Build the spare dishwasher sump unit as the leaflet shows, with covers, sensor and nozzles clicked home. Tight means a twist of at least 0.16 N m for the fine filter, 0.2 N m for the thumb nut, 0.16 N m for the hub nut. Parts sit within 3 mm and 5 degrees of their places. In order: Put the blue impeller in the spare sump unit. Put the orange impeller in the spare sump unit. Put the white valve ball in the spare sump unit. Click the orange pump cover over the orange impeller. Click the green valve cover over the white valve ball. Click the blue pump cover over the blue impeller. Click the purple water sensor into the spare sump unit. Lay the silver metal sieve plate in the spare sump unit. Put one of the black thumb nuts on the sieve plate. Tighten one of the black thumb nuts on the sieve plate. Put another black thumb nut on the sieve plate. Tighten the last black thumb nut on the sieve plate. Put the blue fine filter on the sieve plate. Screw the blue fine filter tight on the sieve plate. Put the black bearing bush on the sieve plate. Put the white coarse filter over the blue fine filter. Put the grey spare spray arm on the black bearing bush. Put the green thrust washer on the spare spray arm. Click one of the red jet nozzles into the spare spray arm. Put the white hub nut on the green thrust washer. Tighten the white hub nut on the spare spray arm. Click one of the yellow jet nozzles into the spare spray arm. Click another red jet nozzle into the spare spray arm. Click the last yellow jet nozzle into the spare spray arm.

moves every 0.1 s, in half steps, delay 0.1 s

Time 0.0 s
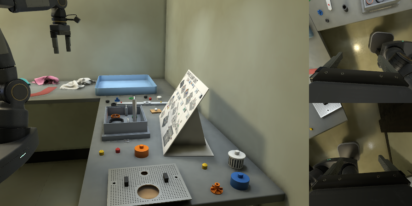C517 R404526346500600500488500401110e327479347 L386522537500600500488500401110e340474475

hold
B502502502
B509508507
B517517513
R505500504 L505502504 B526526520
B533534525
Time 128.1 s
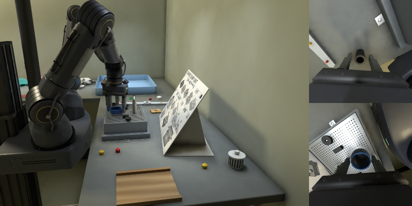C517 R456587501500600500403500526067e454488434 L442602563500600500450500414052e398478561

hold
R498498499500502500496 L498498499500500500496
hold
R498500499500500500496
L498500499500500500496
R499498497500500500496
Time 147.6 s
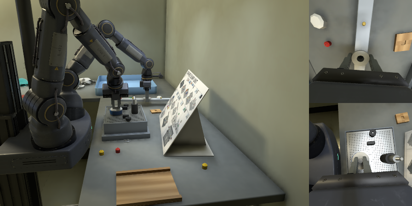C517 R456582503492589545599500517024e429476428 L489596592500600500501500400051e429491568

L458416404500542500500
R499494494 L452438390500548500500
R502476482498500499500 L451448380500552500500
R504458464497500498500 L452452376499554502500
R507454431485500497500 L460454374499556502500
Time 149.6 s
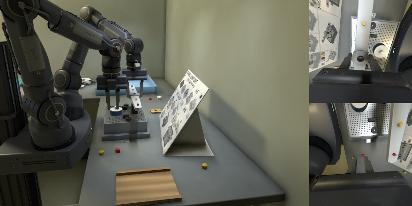C517 R461569457500600500599500517022e411477405 L478570505500600500401500483051e420480548

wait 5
R496500502
L499500502
hold
hold
L497498501
hold
L497502501
L496506500503498499500
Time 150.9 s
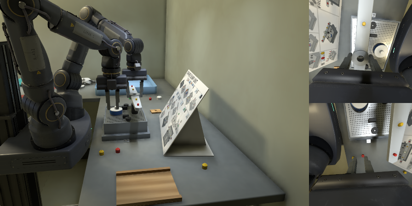C517 R460569457500600500599500517022e412477405 L478570505500600500401500483051e420480548

L497512501
L497516501500500500500
L497518501
L497520501
L497520501
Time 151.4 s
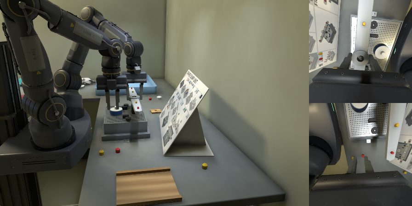C517 R460569457500600500599500517022e412477405 L477574505500600500402500483051e422481548

L497518501
L497510501
hold
hold
hold
L500498500500500500510
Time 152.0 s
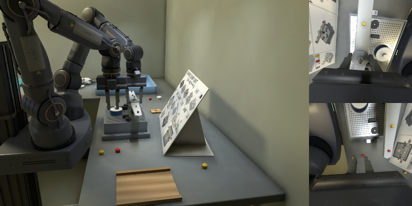C517 R460569457500600500599500517022e412477405 L477578505500600500402500483051e423481547

L500498500500500500507
hold
L497498501
hold
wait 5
L497482501
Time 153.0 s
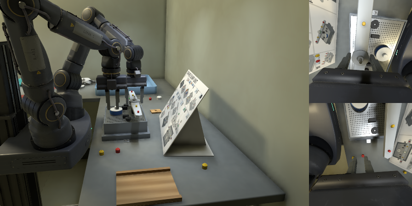C517 R460569457500600500599500517022e412477405 L477578505500600500402500483058e423481547

L497450505500498500500
L494438532500488500500
L489448576500472500500
L484472613500460500500
L480494630500454500500
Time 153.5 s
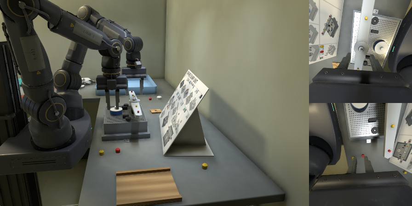C517 R460569457500600501599500517022e412477405 L476567516500600500405500469058e412478554

L481508628500454500500
L483512630500452500500
L481512628500452500500
L480510627502454501500
L481510628503454499500
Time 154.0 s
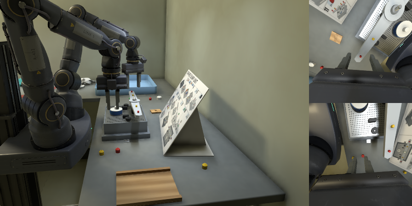C517 R460569458500600500599500517022e412477405 L472569550500600499426499432058e400478560

L482510631501452498500
L481512628500452500500
L482510627502454501500
L481510628502454501500
L481510628501454498500
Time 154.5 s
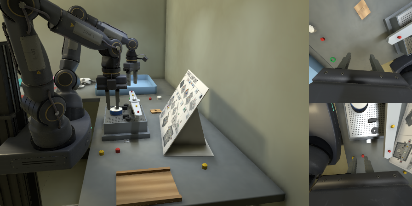C517 R460569458500600500599500517022e412477405 L467572588499600500466499406058e401480564

L483512630501454498500
L483514630500454500500
L482528624502454501500e554528530
L484550613503458499500e558536535
L487576590503466499500
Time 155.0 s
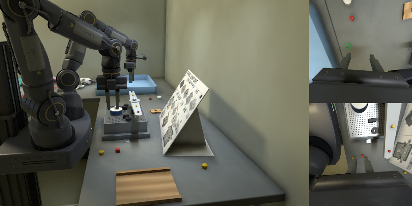C517 R460569458500600500599500517022e412477405 L463578618500600499503499400058e413486572

L490598556501480498500
L494598527501490498500
L498574506
L499542497
L500518496
